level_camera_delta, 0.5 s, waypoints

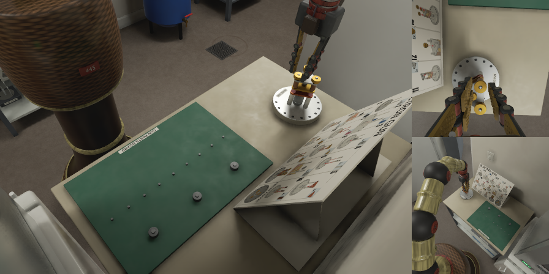R 269 508 651, -1 100 0, -74 0 67, 29. Base. Camera 666, 2 78 63, 100 -2 0

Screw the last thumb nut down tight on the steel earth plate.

R500501500502372500500 B500500500
